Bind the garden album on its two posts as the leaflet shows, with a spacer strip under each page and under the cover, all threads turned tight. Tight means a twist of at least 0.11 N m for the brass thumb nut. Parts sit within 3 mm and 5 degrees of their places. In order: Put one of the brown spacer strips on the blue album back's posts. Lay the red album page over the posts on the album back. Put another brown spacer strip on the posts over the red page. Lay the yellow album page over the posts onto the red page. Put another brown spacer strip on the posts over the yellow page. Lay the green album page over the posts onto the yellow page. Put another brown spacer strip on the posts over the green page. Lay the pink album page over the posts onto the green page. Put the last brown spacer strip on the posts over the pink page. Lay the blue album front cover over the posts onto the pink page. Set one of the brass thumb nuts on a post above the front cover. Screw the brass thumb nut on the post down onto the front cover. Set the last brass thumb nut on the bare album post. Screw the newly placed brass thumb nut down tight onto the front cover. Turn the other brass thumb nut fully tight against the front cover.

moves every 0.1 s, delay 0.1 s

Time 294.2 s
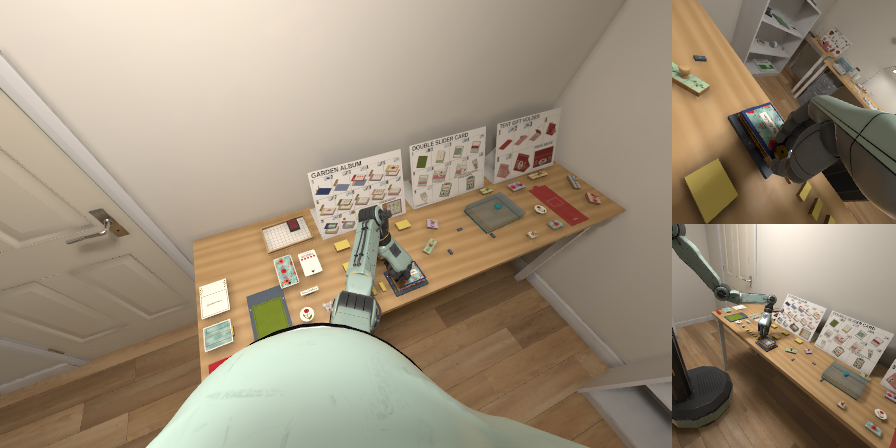C552 R560713368501600499579498438027t519532649i531578649m508579650r487550573e514646300 E490552

R499500499500458500500m501501500r500498505
R499500499500458500500
R500501499501460499500
R500501500501463499500
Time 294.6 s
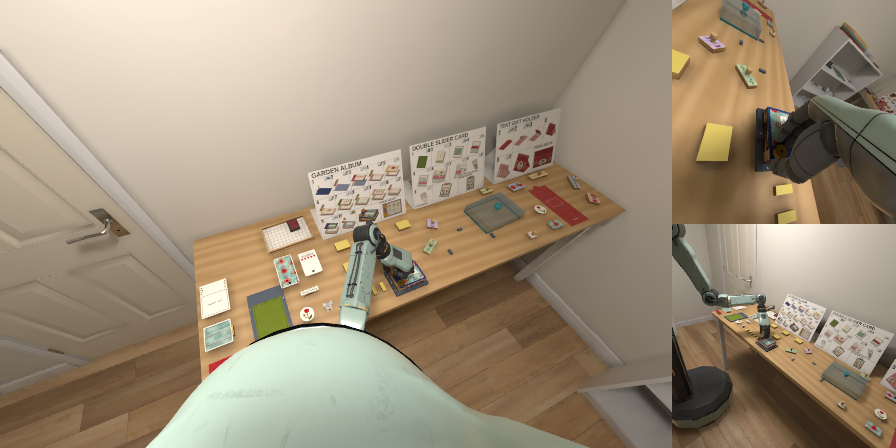C552 R560713368501600499600499496028t519532649i531580650m508580650r487549579e510656282 E490552

R500500499501466500500
R500500499501467500500
R500500500501469500500
R500500500501472500500
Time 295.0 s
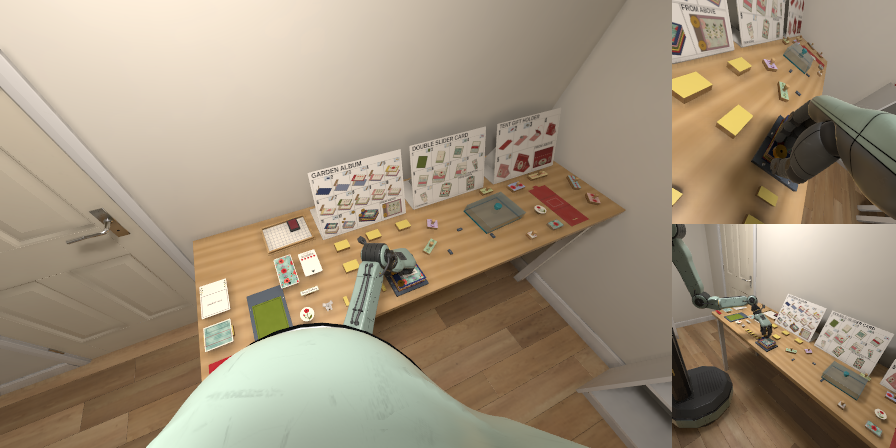C552 R560713368502600500587498549028t519532649i531580650m509580650r487548579e509660267 E490552

R500500500501473500500
R500500500500473500500
R500500500500473501500
R500500500501474501500
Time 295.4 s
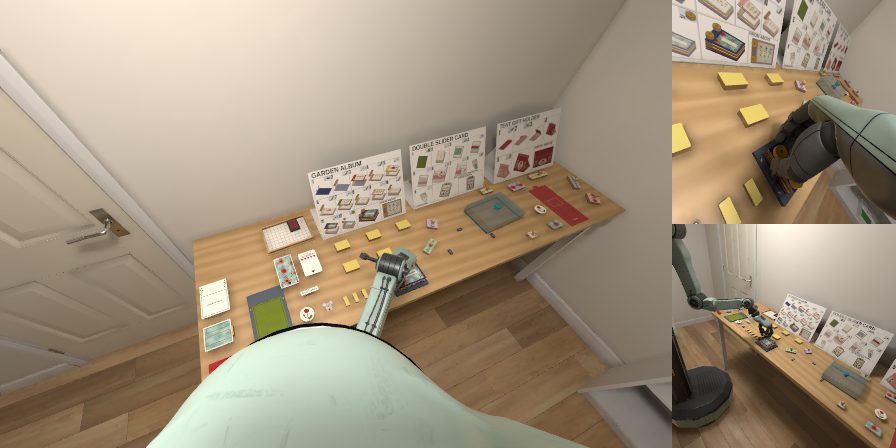C552 R560713368502600501559498581028t519532649i531580650m509580650r487548579e509661262 E490552

R500500500501474500500
R500500500500473500500
R500500500500473500500
R501500500500472501500
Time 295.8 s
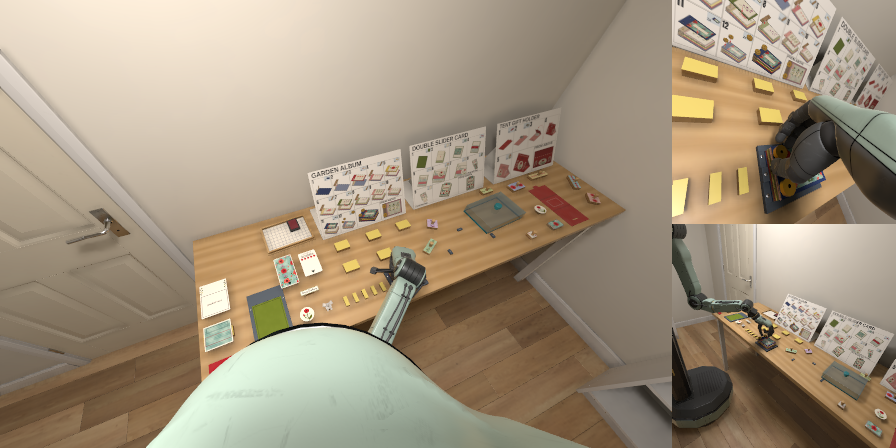C552 R560713368501600502521498598028t519532649i531580650m509580650r487548579e513660264 E490552

R501500500499470501500
R501500500500468500500
R500500500500466500500
R500500499499463500500
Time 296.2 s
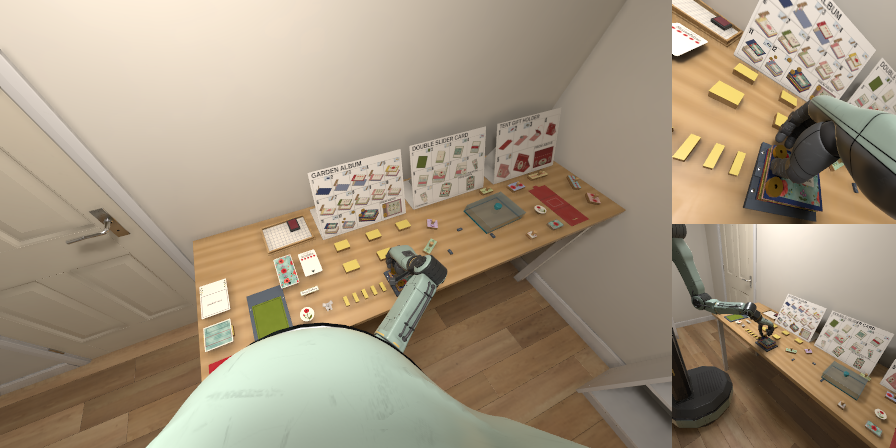C552 R560713368500600502475498597028t519532649i531580650m509580650r487548579e520658271 E490552

R501500500499460500500
R501500500499458501500
R500500500499459501500
R500500500499461500500
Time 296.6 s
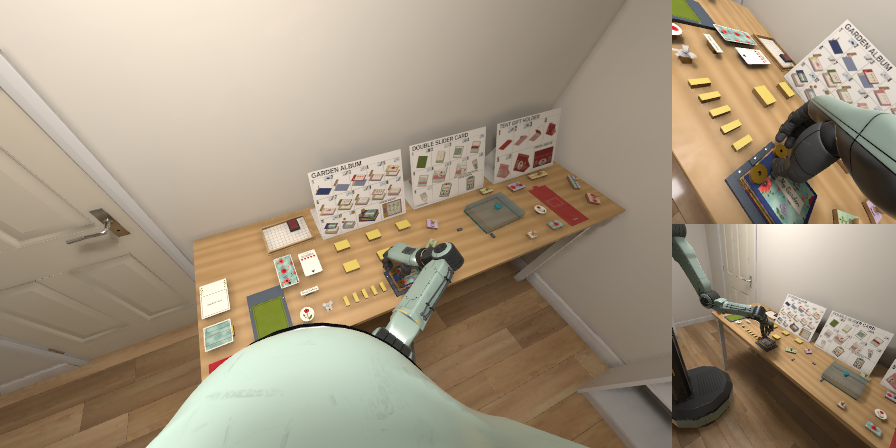C552 R560713368499600502424498565028t519532649i531580650m509580650r487548579e533650285 E490552

R500500500499465500500
R499499500499479500500
hold
hold
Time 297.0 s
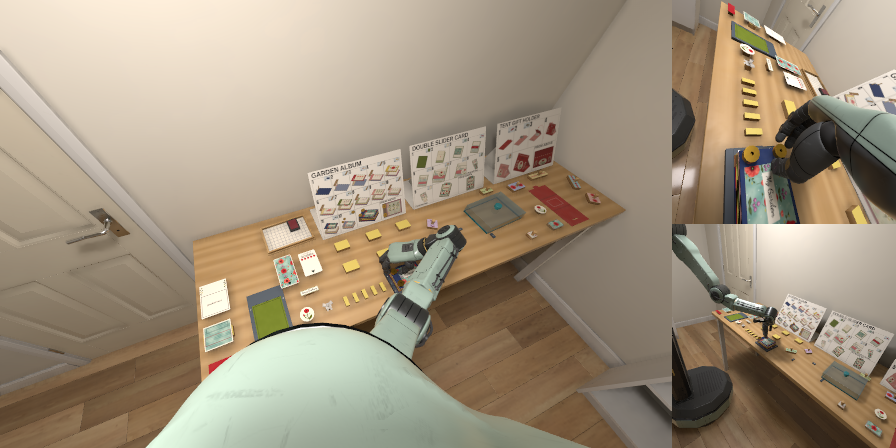C552 R560713368498600501403498523028t519532649i531580650m509580650r487548579e541640298 E490552

Ri500498500
Rt500504500i500495500m500496500
R500501500t500505500i500494500m500495500
Ri500494500m500495500
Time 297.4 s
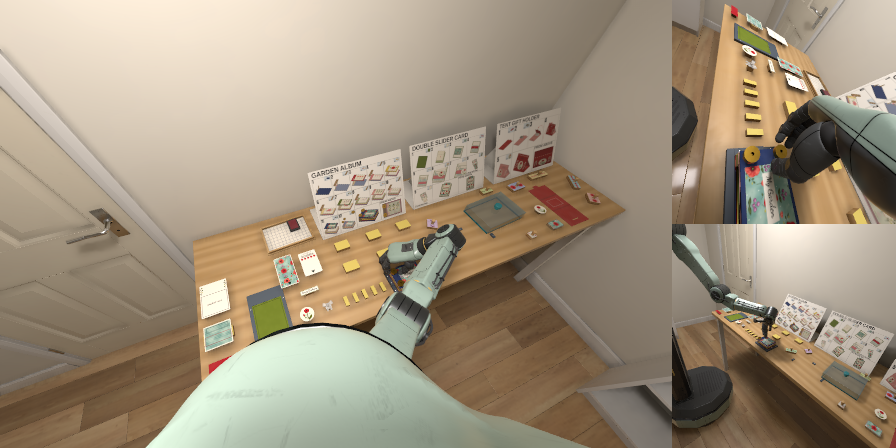C552 R560713368498600501403498523026t519533649i531578650m509579650r487548579e542639299 E490552

Rt500504500m500495500
Rt500502499i499498499m500499499
Rt501506498i499496498m499499499r500500498
Rt501508498i499495498m499498499r500500496
Rt501504499i499497499m500499500
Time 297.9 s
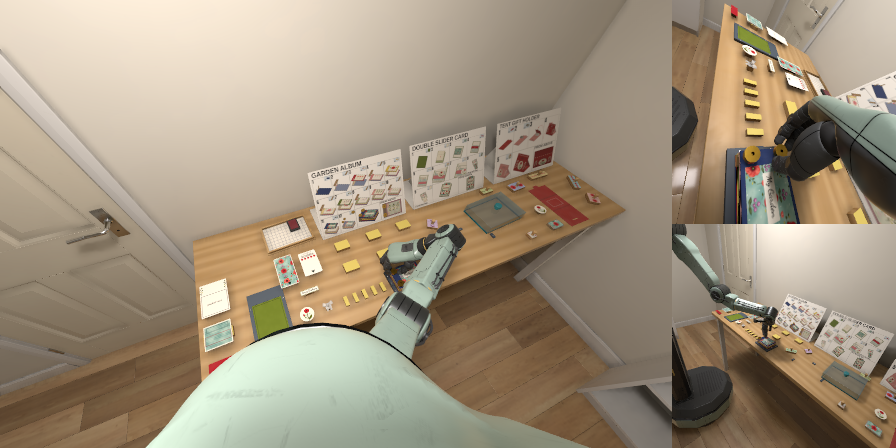C552 R560713368498600500403498523018t519537648i531573650m508574649r487548579e541639299 E490552

R500499500500509500500t501505499i499496499r500500496
R500499500500524500500t501506499m500499499r500500497
R499498499500534500500r500500497
R499498499500538500500i499495498m500498499r500501497
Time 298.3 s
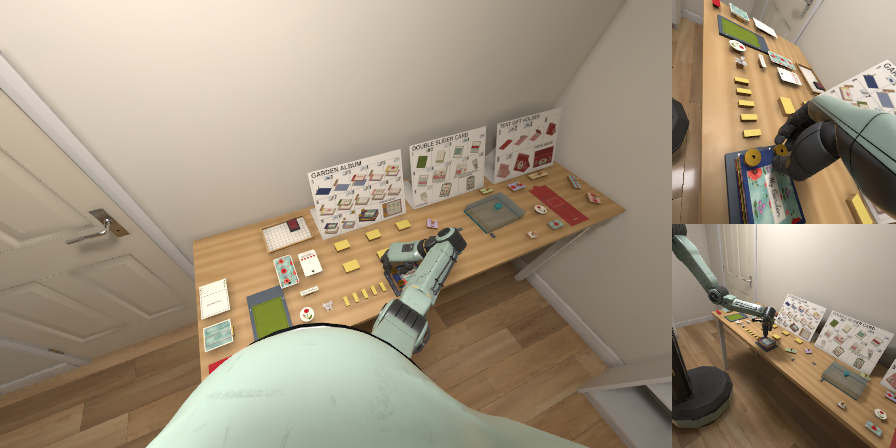C552 R560713368498600500408498539017t519537648i531574650m508573649r487549574e539644293 E490552

R499499500501540500500t502508498i499494498r500501497
R500500500501540500500m500497499r500501497
R500500500501538499500t502509498r500501497
R499500500500536499500t502509498i499494499
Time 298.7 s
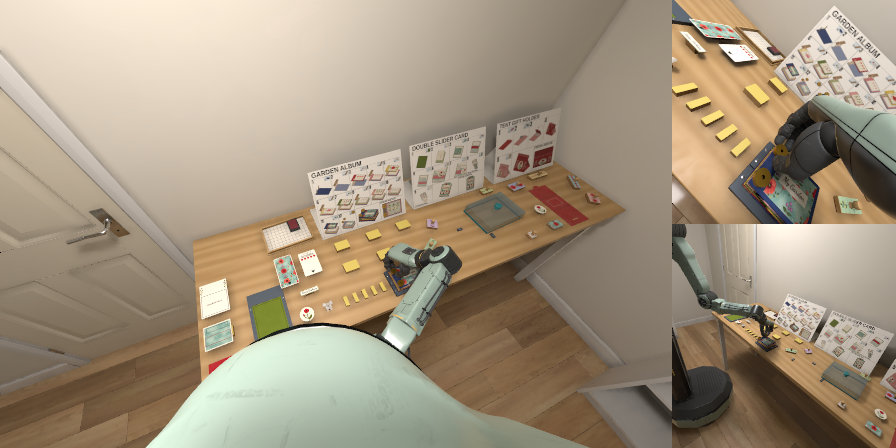C552 R560713368498600501447498585016t519537648i531573650m508573649r487550570e527654278 E490552

R499500500500535500500r500501498
R500500501501533499500
R500500501501531499500
R500499500500529499500
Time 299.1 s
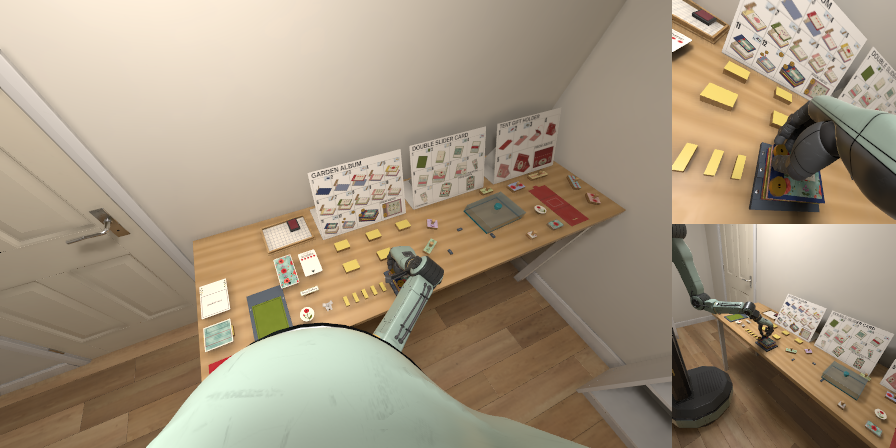C552 R560713368499600502498498600016t519538648i531573650m508573649r487551567e516659267 E490552

R500499500500527499500
R500500501500526499500
R500500500500526499500
R500499500500526499500
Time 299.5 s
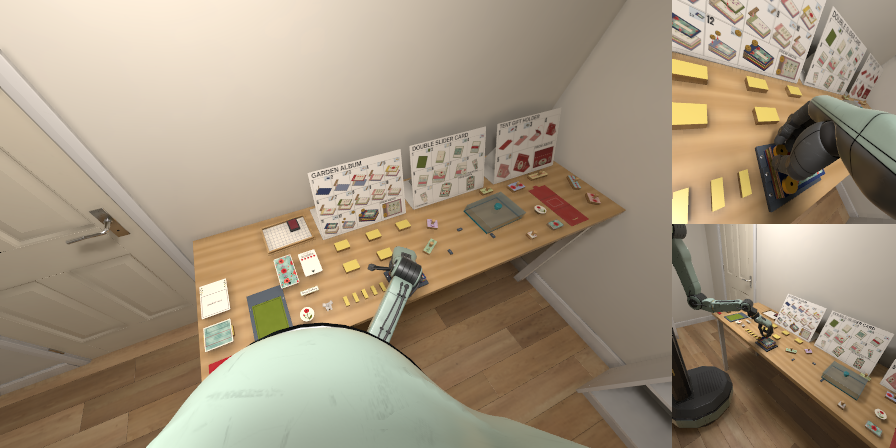C552 R560713368500600501540499591016t519538648i531573650m508573649r487551567e511661262 E490552

R500500500500526500500
R500500500500527500500
R500500501500528500500
R500500501500529500500
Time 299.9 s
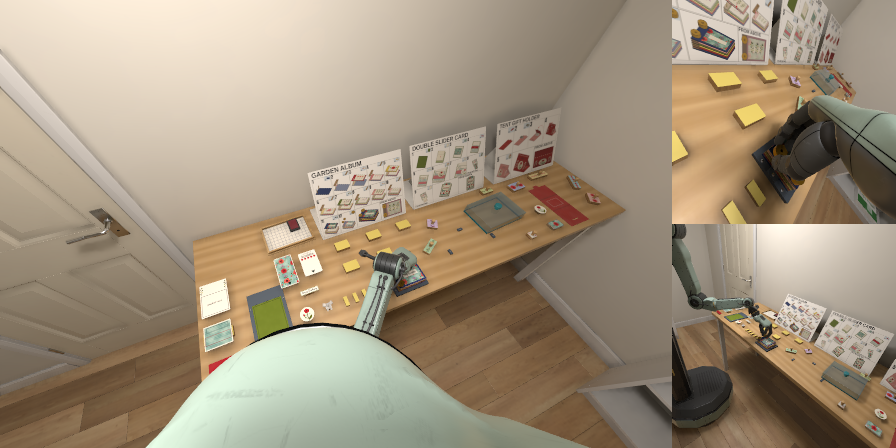C552 R560713368501600501574498568016t519538648i531573650m508573649r487551567e509661263 E490552

R500499501500531500500
R500499501499533500500
R500500501499535500500
R500500501499538500500
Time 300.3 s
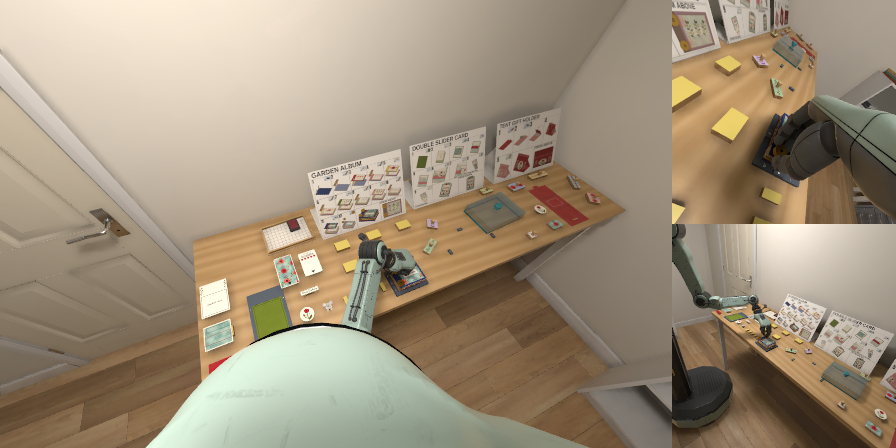C552 R560713368502600501597498526016t519537649i531573650m508573649r487551567e509659272 E490552

R500500500499539500500
R500500500499539500500
R500500501500540501500
R500500501500540501500
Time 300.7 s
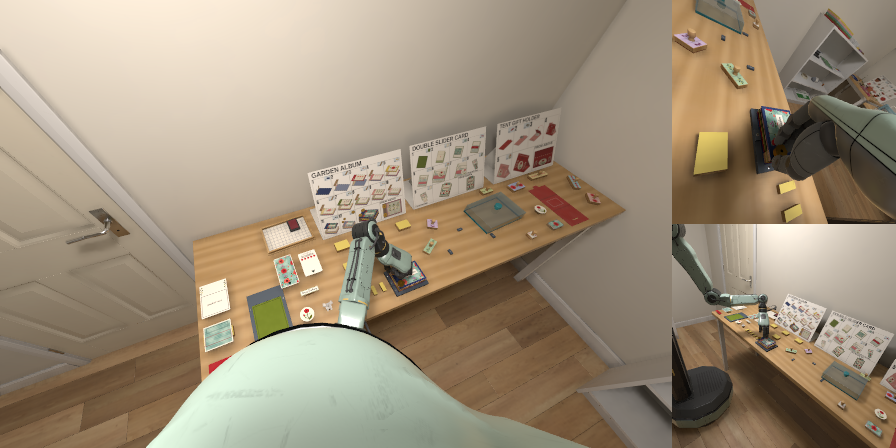C552 R560713368503600500595498468016t519537649i531573650m508573649r487551567e511653289 E490552

R501500500499533501500t501506499i499496499m500499500
R501500499499518501500t500501500i500499500m500499500
Rt501500500i500501500m500501500
R500500499t501500500
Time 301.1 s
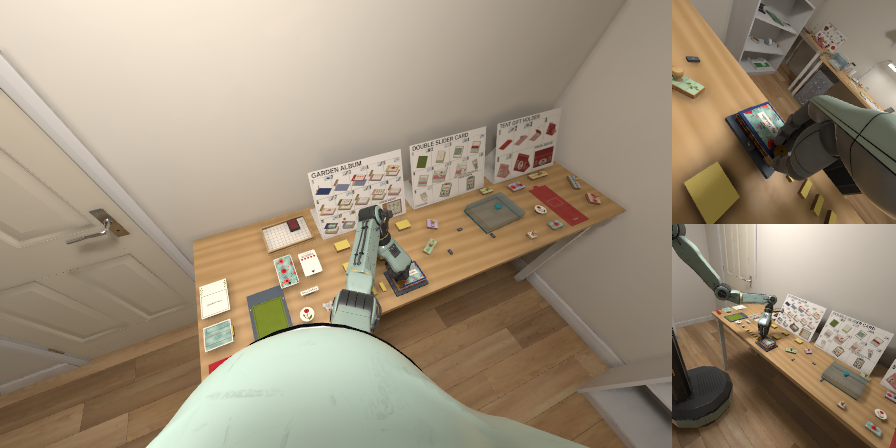C552 R560713368502600499570498429017t518537649i531573651m508573649r487551567e515644304 E490552

Rt501500500i500502500m500502500
Rt500499500
Rt500496500i500504500m500504500
Rt501495499i500504500
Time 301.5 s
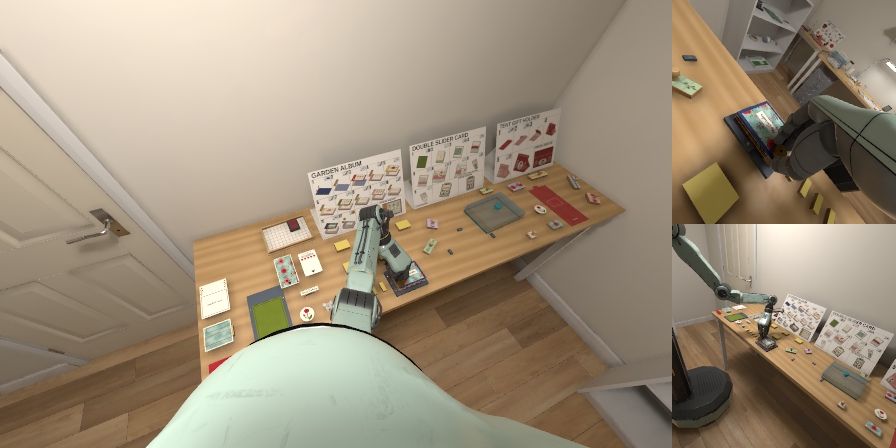C552 R560713368502600499570498429020t519535649i531575651m508575649r487551567e516644304 E490552

Rt501497500r500500501
Rt501500500i500503500m500502501r500498506
R500500500500494500500r500499507
R500500501500478500500r500499507
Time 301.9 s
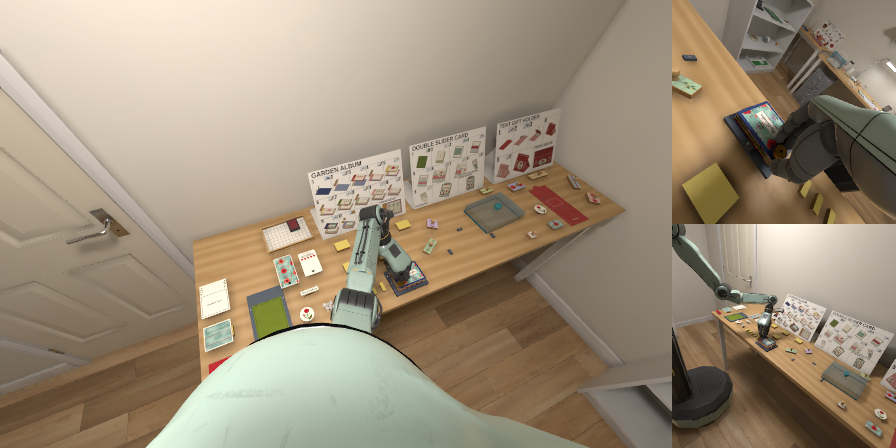C552 R560713368502600499570498429028t519531649i531579651m508578649r487550569e515644305 E490552

R499500500500464500500i500500499m500501500r500499506
R499499498500459500500r500499505
R499499499500458500500
R500500500501459500500
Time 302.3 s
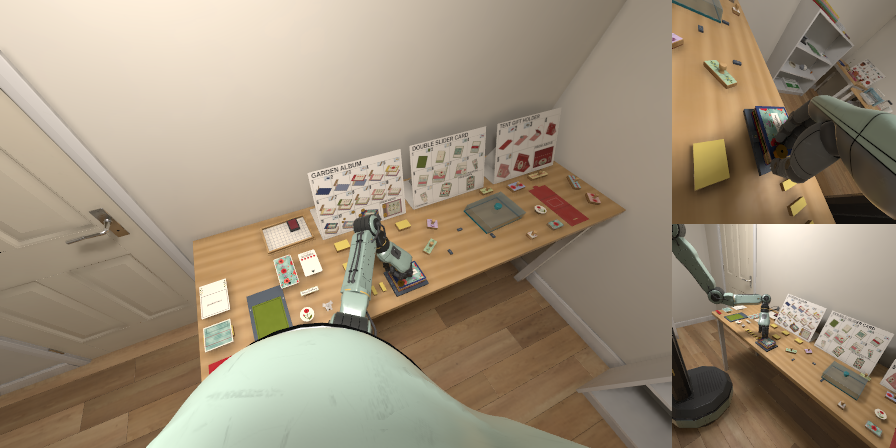C552 R560713368501600499595498468028t519532649i531580650m508579650r487548578e511652290 E490552

R500501500501461500500r500500501
R500501499501463499500
R500500499501465499500
R500499499501468500500
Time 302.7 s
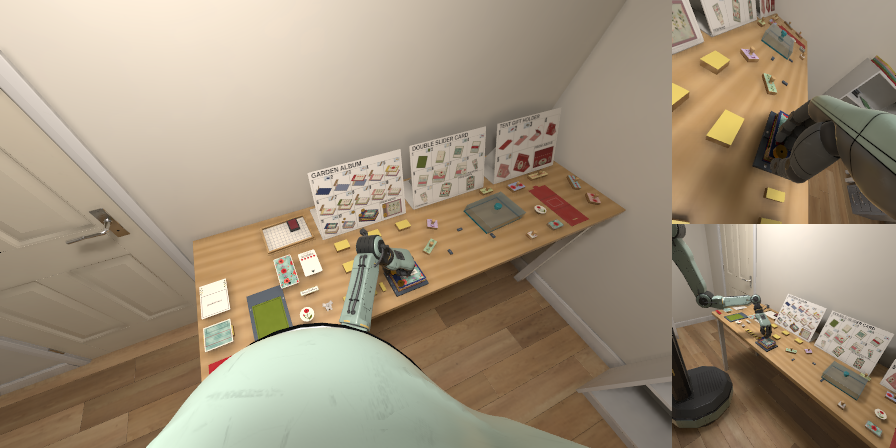C552 R560713368502600500596499528028t520532649i531580650m508579650r487548580e509659272 E490552

R500500500501470500500
R500500501501472500500
R500500500501473500500
R500500500501473501500
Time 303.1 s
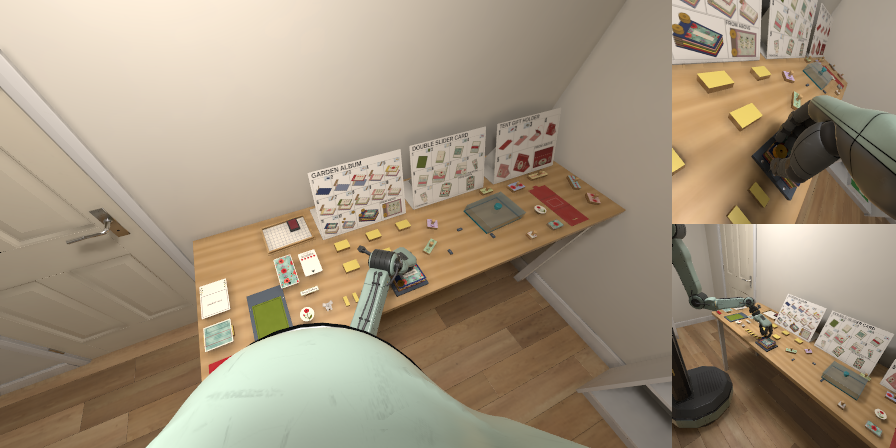C552 R560713368502600501573498568028t520532649i531580650m508579650r487548580e509661264 E490552

R500500500500473501500
R500500500500474500500
R500500500501474500500
R500500500500473500500
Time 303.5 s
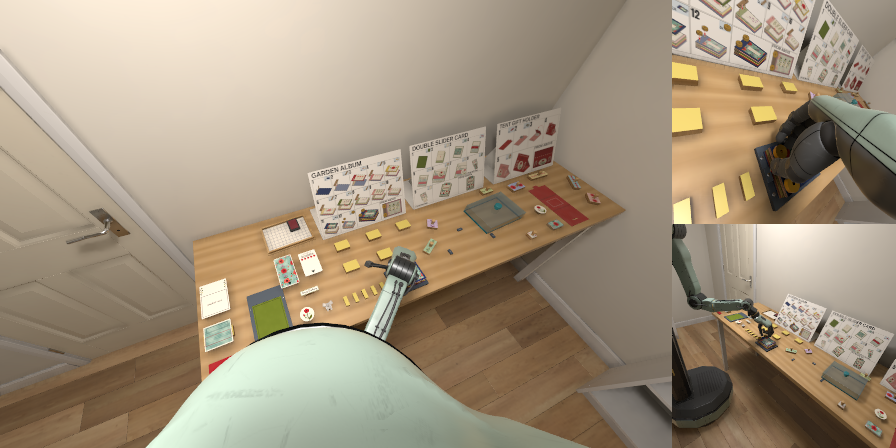C552 R560713368501600501539499592028t520532649i531580650m508579650r487548580e511661262 E490552

R501500500500473500500
R501500500500471501500
R500500500500469501500
R500500500500468500500
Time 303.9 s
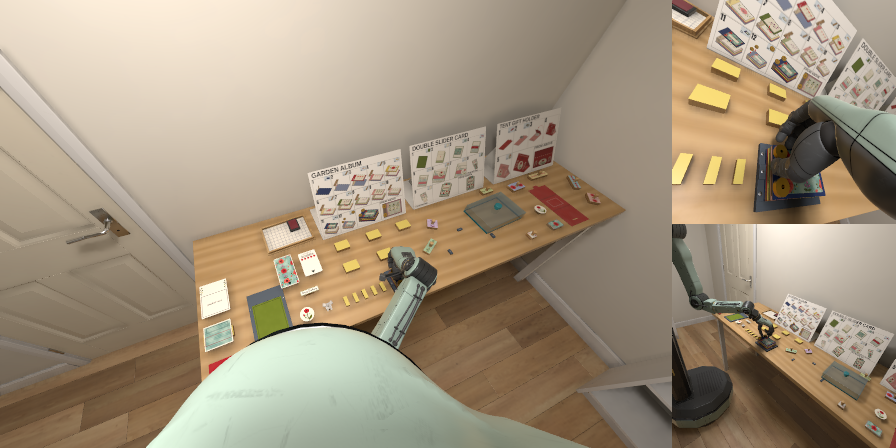C552 R560713368500600502497498600028t520532649i531580650m508579650r487548580e516659267 E490552

R501500500499466500500
R501500500499463501500
R500500500499460501500
R500500500499458500500
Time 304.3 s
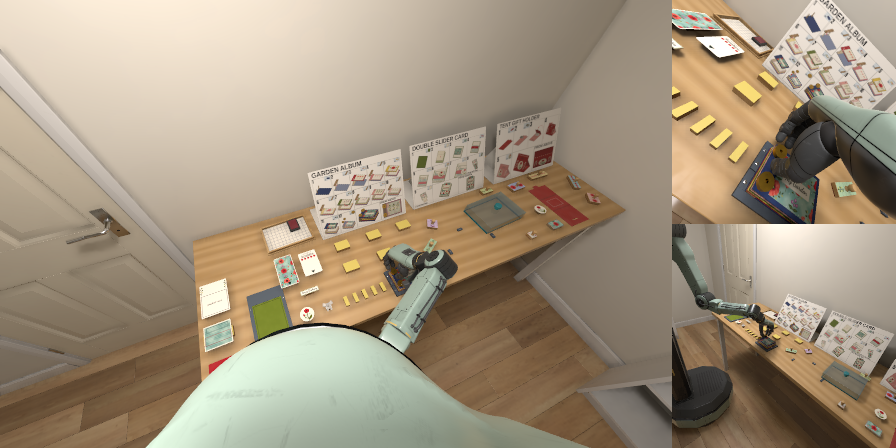C552 R560713368499600502447498585028t520532649i531580650m508579650r487548580e527655277 E490552

R500500500499459500500
R500500500499462500500
R500500500499467500500
R499500500499482500500
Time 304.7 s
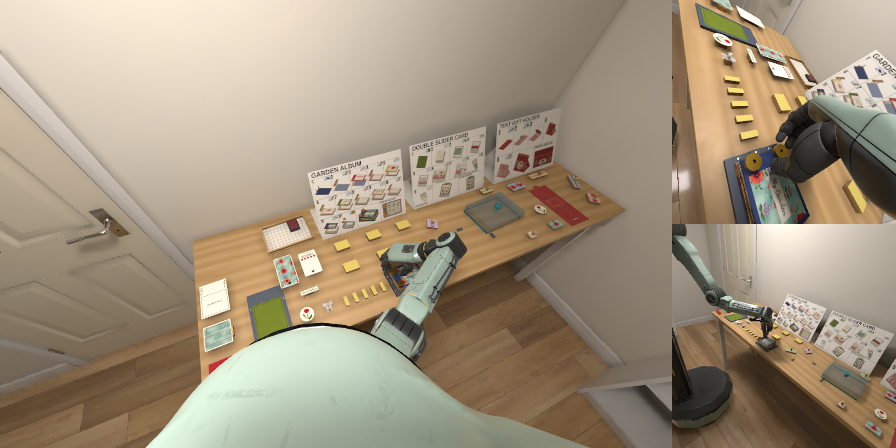C552 R560713368499600502408498538028t520532649i531580650m508579650r487548580e539644294 E490552

R499499500499495500500
hold
R500500499
hold
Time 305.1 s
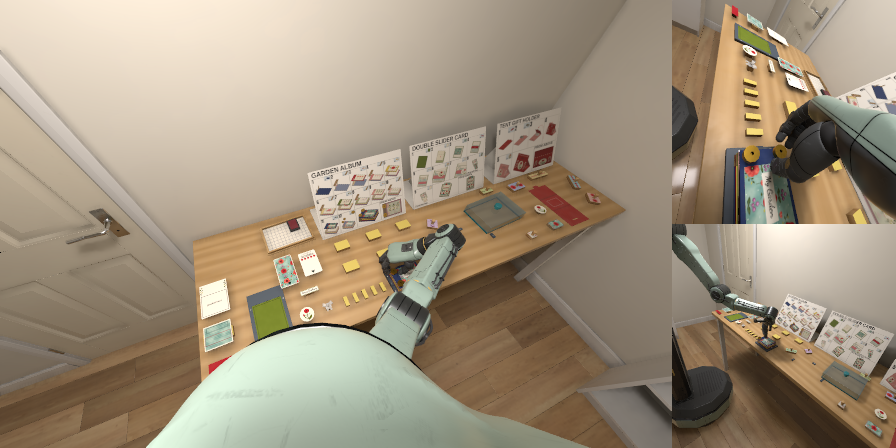C552 R560713368498600501403498522028t520532649i531580650m508579650r487548580e541639299 E490552

hold
R500501500
hold
hold
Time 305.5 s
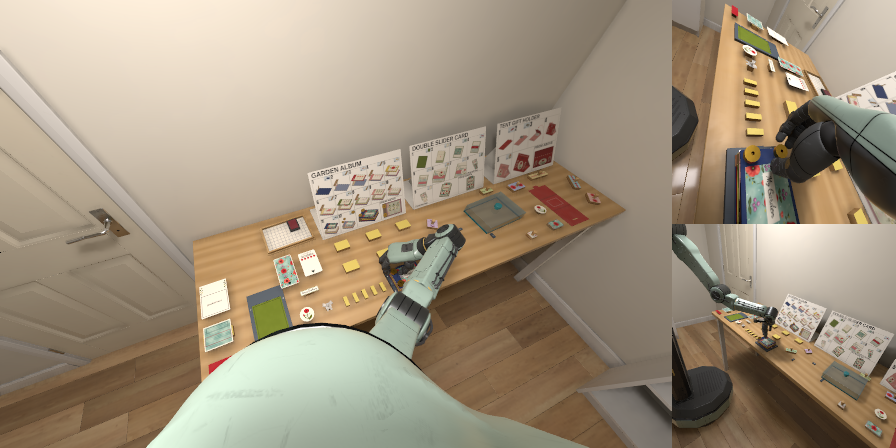C552 R560713368498600500403498523028t520532649i531580650m508579650r487548580e541639299 E490552

Rt500503500i500499500m500498500
Rt500505500i500496500m500495500
Rt500505500
Rt500505500i500496500m500495500
Rt499500500i500496500m500496500
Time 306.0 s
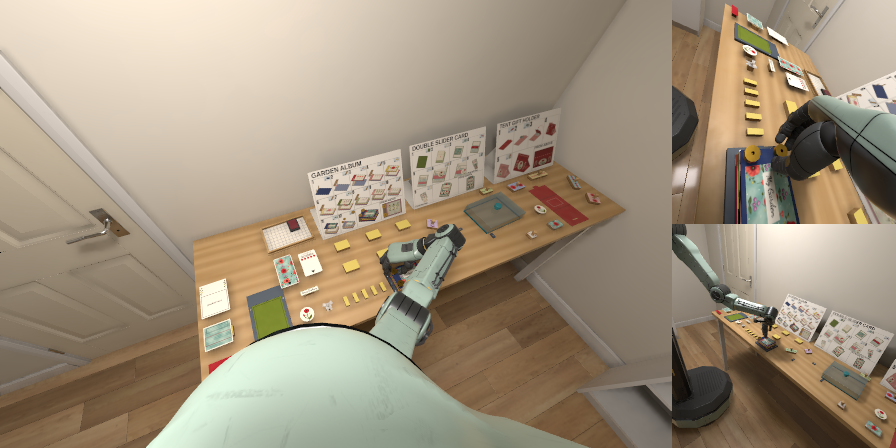C552 R560713368498600500403498523021t520536649i531576650m508575650r487548580e541639299 E490552

Rm500499500
Rt500504499i500501500m500499499
Rt501509498i499500500m500497499r500500498
Rt501513497i499498499m500495498r500500496
hold
R500500500500505500500i500496499m500494498r500500496
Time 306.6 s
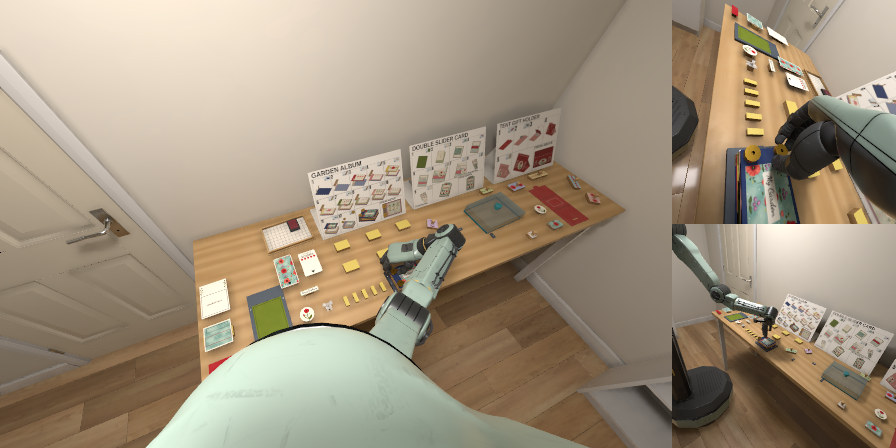C552 R560713368498600500403498523017t520538649i530574650m508574650r487548578e541639299 E490552

R499500500500518500500r500500497
R499499500500530500500r500500497
R500499500501537500500r500501497
R500499500501540500500
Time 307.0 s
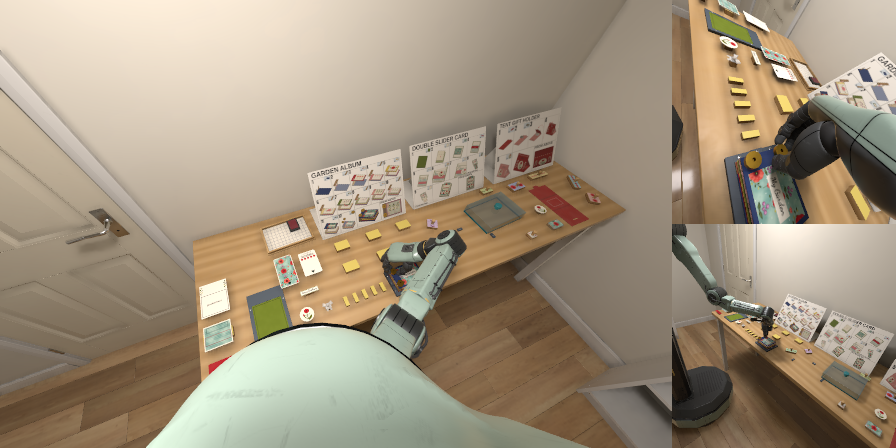C552 R560713368499600500411499546016t520538649i531573649m509574650r487549573e537645291 E490552

R499499500500541500500i499498499r500501497
R499500500500540500500
R500500500501537499500r500501497
R500499500501535499500
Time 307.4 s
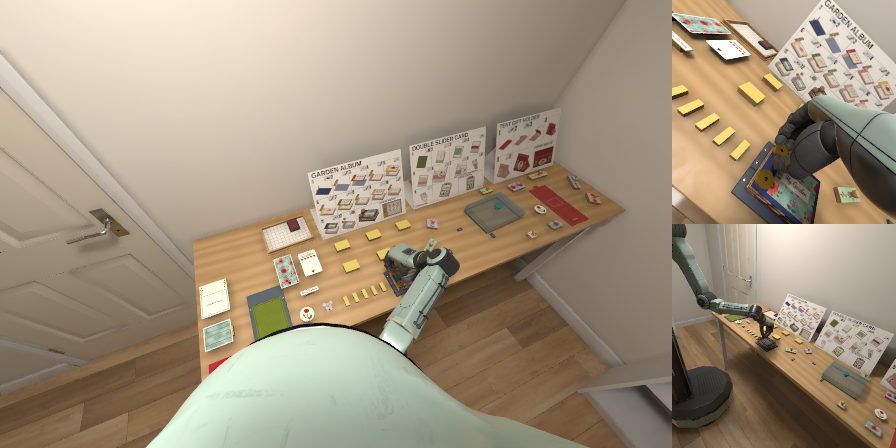C552 R560713368499600500455499589016t519538649i530573649m509574650r487550570e525656276 E490552

R500499501501534499500
R500499501501532499500r500501499
R500499501501529499500
R500499501500528500500
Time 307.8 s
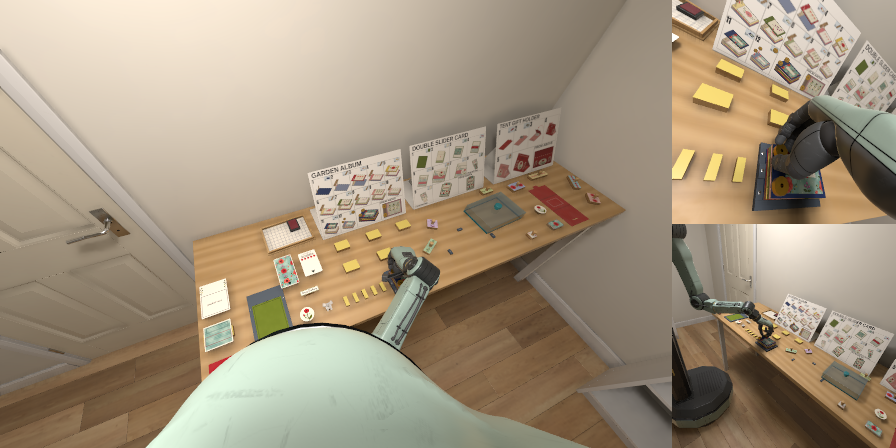C552 R560713368500600502505499600016t519538649i530574649m509574650r487551568e515660266 E490552

R500499501500527500500
R500500501500526499500
R500500501500526499500
R500499501500526499500
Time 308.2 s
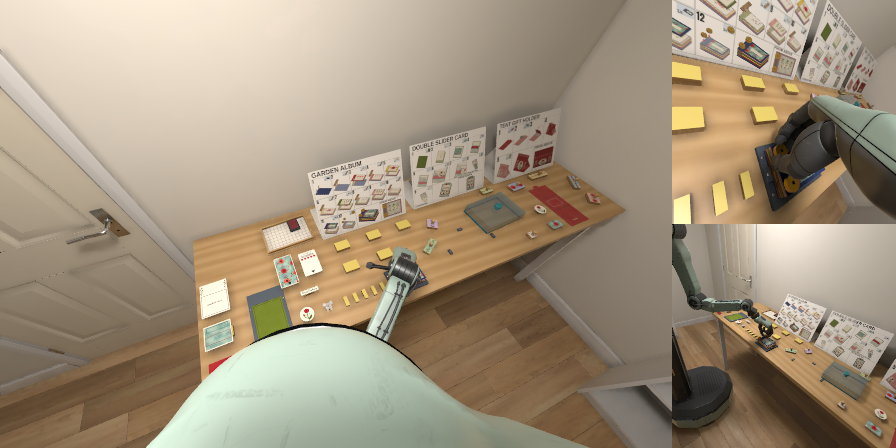C552 R560713368500600501546499589016t519538649i530574649m509574650r487551567e510661262 E490552

R500500501500527499500
R500500501500527500500
R500500501499529500500
R501499501499531500500t502510497m499493497
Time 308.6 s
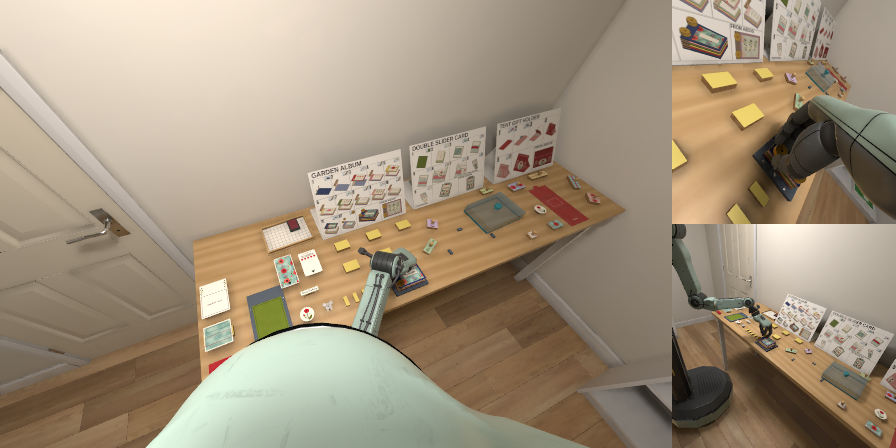C552 R560713368501600502578498563016t519538649i530573649m509574650r487551567e509661264 E490552

R501499500499532500500
R500500501499534500500
R500500501499537500500
R501500501499538500500
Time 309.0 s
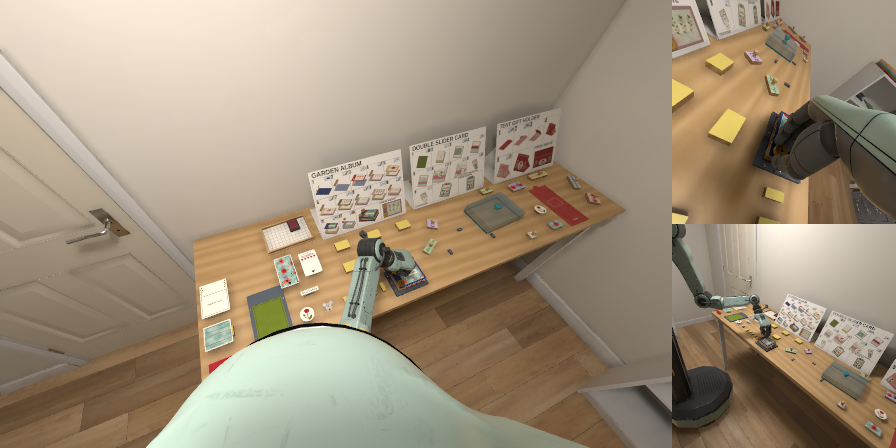C552 R560713368501600501598499518016t520538649i530573649m508573650r487551567e509658274 E490552

R501500501499539500500
R501499500498540500500
R501499500498540500500
R501500501499538501500t501509498m500496498
